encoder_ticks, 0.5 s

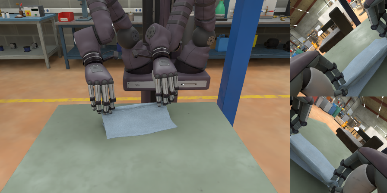R joints 39 11 37 130 -12 -5 -27, 567 -247 944, 26 6 -96, 88 41 26, 0, tips 16 32 140, 22 47 141, 4 45 141, -13 43 136, -27 45 121. L joints -60 32 -23 133 -111 38 139, 526 -72 944, 26 6 -96, -97 -3 -26, 0, tips 17 -33 139, 22 -47 141, 4 -45 140, -13 -42 136, -28 -45 121. Torso joints 492. Camera 1134 -148 1290, -88 3 -47, 4 100 0
2493,2170,2470,3525,1906,1988,1742,0,16,32,140,22,47,141,4,45,141,-13,43,136,-27,45,121,1371,2416,1785,3561,791,2482,3628,0,17,-33,139,22,-47,141,4,-45,140,-13,-42,136,-28,-45,121,492

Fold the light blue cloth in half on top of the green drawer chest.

2591,2170,2536,3587,1858,1930,1759,0,17,52,133,19,33,135,4,38,138,-13,42,136,-27,46,121,1365,2434,1804,3598,755,2517,3701,0,17,-50,133,20,-36,136,4,-39,137,-13,-42,136,-28,-45,121,492
